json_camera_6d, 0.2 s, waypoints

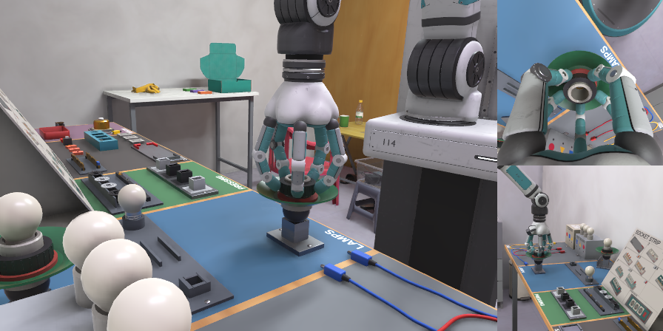R 75 23 599, -1 96 27, 46 25 -85, 51, tips 0 -34 146, 31 -10 147, 20 27 147, -19 28 146, -33 -10 147. Camera 289, 2 -96 -28
{"arm": {"position": [0.075, 0.023, 0.599], "rotation": [0.887, -0.114, 0.447, 0.461, 0.250, -0.852], "gripper": 0.051, "thumb": [0.000, -0.034, 0.146], "index": [0.031, -0.010, 0.147], "middle": [0.020, 0.027, 0.147], "ring": [-0.019, 0.028, 0.146], "little": [-0.033, -0.010, 0.147]}}

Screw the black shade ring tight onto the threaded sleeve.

{"arm": {"position": [0.075, 0.024, 0.599], "rotation": [1.000, 0.009, 0.022, 0.019, 0.275, -0.961], "gripper": 0.033, "thumb": [0.000, -0.014, 0.137], "index": [0.004, -0.002, 0.132], "middle": [0.004, 0.004, 0.132], "ring": [-0.002, 0.003, 0.132], "little": [-0.005, -0.002, 0.132]}}
